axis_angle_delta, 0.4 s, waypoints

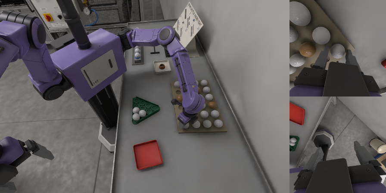R 407 -421 1224, 0 0 -100, 0 -100 0, 94. L 609 125 916, 0 0 -100, -18 -98 0, 52. Base. Camera 704 -244 1623, -44 41 -80, 74 67 -7

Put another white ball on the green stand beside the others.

right position: -0.1 0.0 0.0
left position: 0.0 0.0 -0.3; rotation: -0.24 -0.34 -0.91 0.5; gripper: 1.6
base: 0.0 0.0 0.0
